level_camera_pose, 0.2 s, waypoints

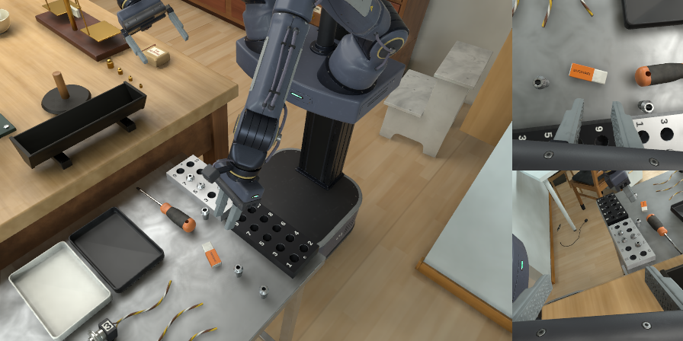R -216 523 915, 59 56 -58, -78 22 -58, 110. L -49 701 521, -28 94 -21, -60 0 80, 32. Camera 787, 2 73 69, 100 -3 0
R446631479559556442422522442110 L488675380472594479440500580032

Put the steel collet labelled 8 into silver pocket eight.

L495675368474594476433500574032
